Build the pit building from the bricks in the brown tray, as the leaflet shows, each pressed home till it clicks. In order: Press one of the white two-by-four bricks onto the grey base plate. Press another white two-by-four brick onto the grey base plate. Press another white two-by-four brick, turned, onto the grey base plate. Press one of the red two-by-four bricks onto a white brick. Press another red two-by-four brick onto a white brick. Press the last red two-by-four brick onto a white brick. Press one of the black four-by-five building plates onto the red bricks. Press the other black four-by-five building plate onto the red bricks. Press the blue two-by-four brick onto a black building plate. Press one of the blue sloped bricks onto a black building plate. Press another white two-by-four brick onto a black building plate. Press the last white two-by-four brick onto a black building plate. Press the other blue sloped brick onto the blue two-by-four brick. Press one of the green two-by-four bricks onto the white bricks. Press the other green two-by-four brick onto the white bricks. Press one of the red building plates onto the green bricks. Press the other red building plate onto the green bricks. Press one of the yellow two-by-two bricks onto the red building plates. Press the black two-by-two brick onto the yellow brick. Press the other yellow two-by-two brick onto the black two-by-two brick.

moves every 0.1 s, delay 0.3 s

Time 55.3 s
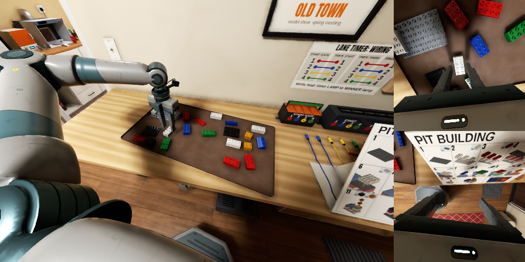C546 R632566274500600500592500461128e644501189 L461618371500600500588500452043e381538346 E523546

L499511499
L500507499
L500503499
hold
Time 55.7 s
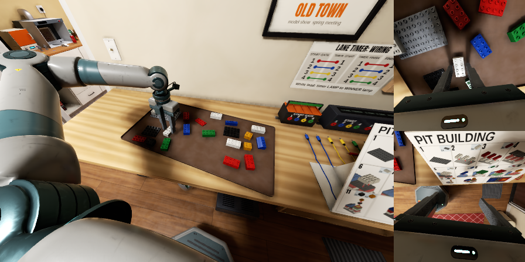C546 R632566274500600500592500461128e644501189 L461622371500600500588500452043e381539346 E523546

L500499499500500500460
L500499499500500500460
L499499500500500500460
L499499500500500500490
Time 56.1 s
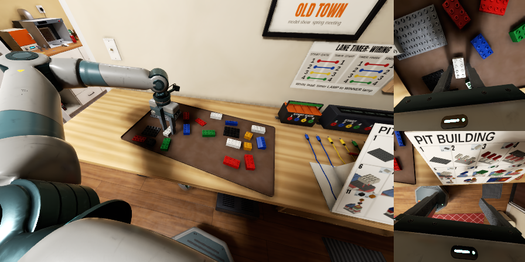C546 R632566274500600500592500461128e644501189 L461623371500600500588500452041e381540346 E523546

L499499499500500500490
L500499499500500500490
hold
hold
hold
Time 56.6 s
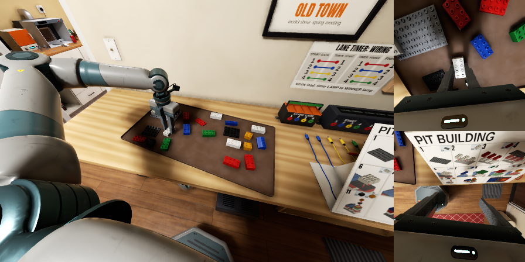C546 R632566274500600500592500461128e644501189 L461623371500600500588500452030e381540346 E523546

hold
L498487502
L497475508500499500500
L492472526500497500500
L486478545500494500500
L481487560500492500500e508497505
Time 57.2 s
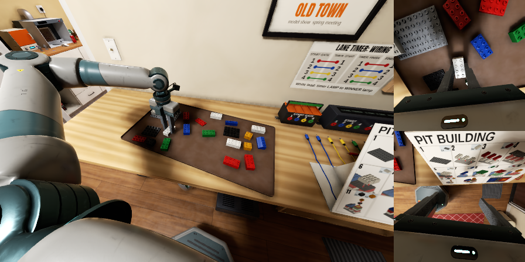C546 R632566274500600500592500461128e644501189 L461620372500600500588500452030e381539346 E523546

L479495567500492500500e512498508
L480502565501492500500e516501511
L482507559501493500500e518502512
L486511545502494501500e516505511
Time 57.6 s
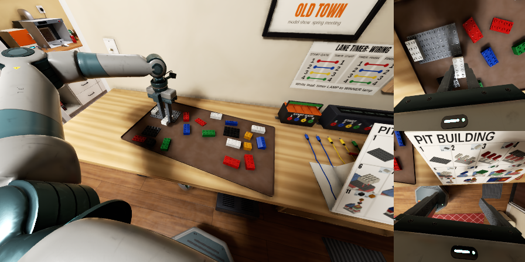C546 R633566274500600500592500461128e644501189 L456614389500600499591499459030e383537347 E523546

L490512531
L494510516502498501500
L497505507501499500500
hold
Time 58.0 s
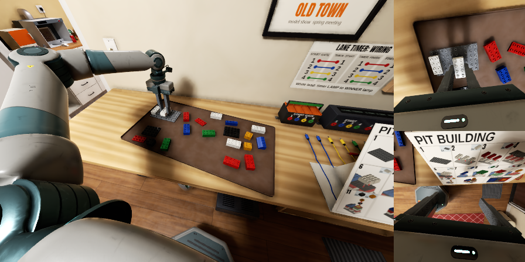C546 R632566274500600500592500461128e644501189 L451617405500600499594499465030e387538350 E523546

hold
hold
L500501499
L500502499
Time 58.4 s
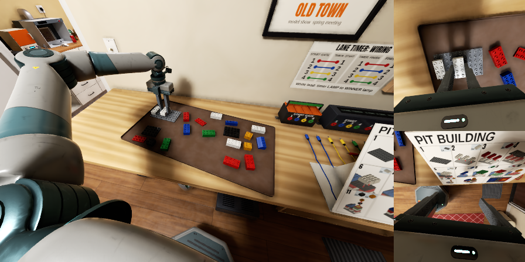C546 R632566273500600500592500461128e644501189 L450619408500600500594500466030e388539351 E523546

L500504499
L500504499
L499506499
L499507499
L499511499
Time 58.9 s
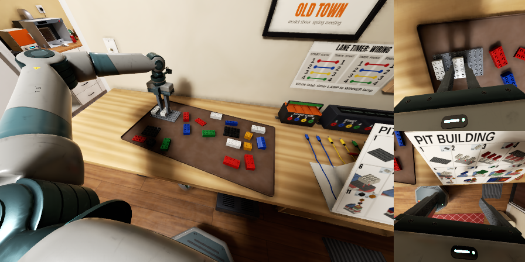C546 R632566274500600500592500461128e644501189 L450620408500600500594500466030e388539351 E523546

L499515499
L499516499
hold
hold
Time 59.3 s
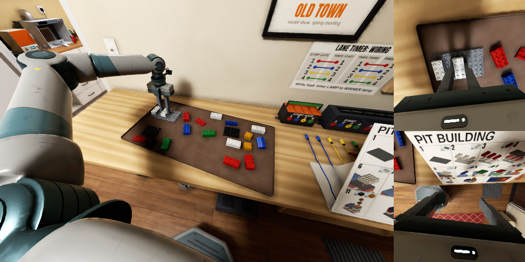C545 R632566274500600500592500461128e644502190 L450621409500600500594500466030e388540352 E523546

hold
L499507499
L499502499
L499500499
L499500499499500500510
L499499499
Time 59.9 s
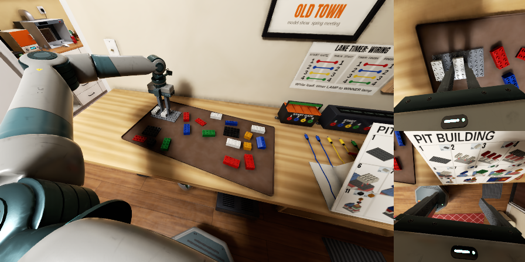C545 R633566274500600500592500461128e644501190 L450622409500600501594500466030e388541352 E523546

hold
hold
L499496498
L500484498
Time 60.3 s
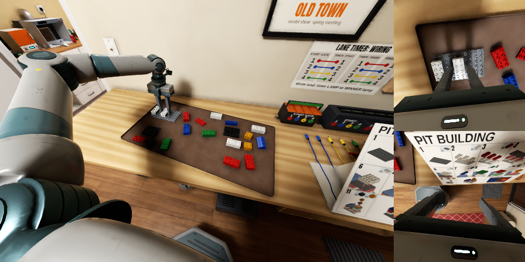C546 R633566274500600500592500461128e644501189 L450622408500600500594500466040e388541351 E523546

L502470498e501486498
L513463491501506500500
L526466482500513500500
L540477473500521500500
